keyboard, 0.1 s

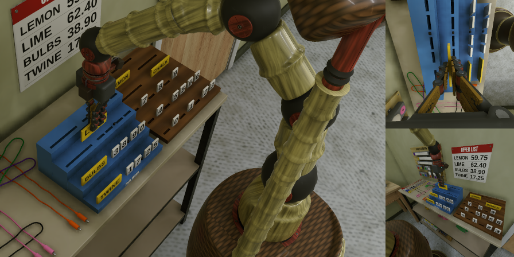R -79 1136 945, 0 100 1, 82 0 -57, 5. Camera 1302, 13 76 64, 99 -17 0

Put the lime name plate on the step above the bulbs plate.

> a8 f5 s17 x5
